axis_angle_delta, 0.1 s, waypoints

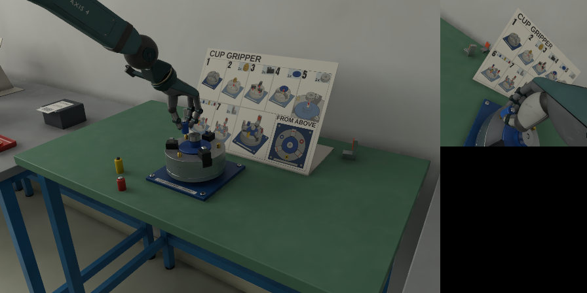R 611 283 125, -1 2 -100, 91 41 -1, 12, tips 15 32 124, 24 59 125, 6 59 125. Base. Camera 483 -649 505, 21 88 -43, 97 -24 -3

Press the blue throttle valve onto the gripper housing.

position: 0.0 0.0 0.0; rotation: -0.60 -0.72 0.35 0.7; gripper: 0.0; thumb: 0.1 0.9 -0.2; index: -0.1 -0.6 -0.2; middle: 0.1 -0.3 -0.1
base: -0.1 0.0 0.0
